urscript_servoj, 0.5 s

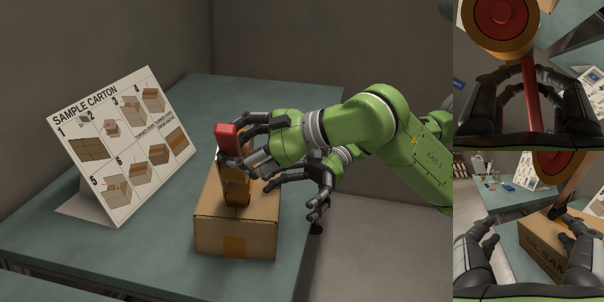R joints -28 -44 51 85 67 -29 34, 455 102 127, 64 74 -19, 76 -64 4, 108, tips 18 -62 146, 18 62 147, -18 63 146, -18 -63 147. L joints 18 -32 63 102 58 -89 -54, 559 219 291, 87 -26 -42, 0 85 -52, 15, tips 19 15 144, 18 -16 144, -18 -13 144, -18 19 146. Torso joints 660. Base. Camera 452 887 651, 15 -87 -47, -99 -17 -1
servoj([-0.4830, -0.7724, 0.8853, 1.4844, 1.1622, -0.5050, 0.5919]) # right
rq_move(36) # right
set_thumb([0.018, -0.062, 0.146]) # right
set_index([0.018, 0.062, 0.147]) # right
set_middle([-0.018, 0.063, 0.146]) # right
set_ring([-0.018, -0.063, 0.147]) # right
servoj([0.3168, -0.5598, 1.0924, 1.7798, 1.0195, -1.5499, -0.9497]) # left
rq_move(224) # left
set_thumb([0.019, 0.015, 0.144]) # left
set_index([0.018, -0.016, 0.144]) # left
set_middle([-0.018, -0.013, 0.144]) # left
set_ring([-0.018, 0.019, 0.146]) # left
set_torso([0.660])
set_base([0.000, 0.000, 0.0000])

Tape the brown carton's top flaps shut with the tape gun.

servoj([-0.4759, -0.7654, 0.8834, 1.4637, 1.1789, -0.5228, 0.6174]) # right
set_middle([-0.018, 0.063, 0.147]) # right
servoj([0.3870, -0.5383, 1.0730, 1.7418, 1.0883, -1.5565, -1.0034]) # left
rq_move(255) # left
set_thumb([0.018, -0.010, 0.130]) # left
set_index([0.018, 0.022, 0.122]) # left
set_middle([-0.018, 0.021, 0.124]) # left
set_ring([-0.018, -0.024, 0.119]) # left
